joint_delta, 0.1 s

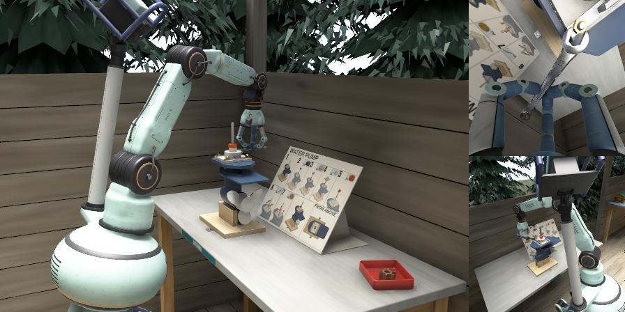R joints -21 15 82 -2 73 -90, 466 177 985, -3 3 -100, -36 93 3, 7, tips 0 -19 133, 7 5 132, -6 5 133. Torso joints 141. Base. Camera -429 -1376 1313, 46 87 -20, 88 -47 0

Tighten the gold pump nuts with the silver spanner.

R476511474452517537493t500504498i496496497m504496496 B500500500
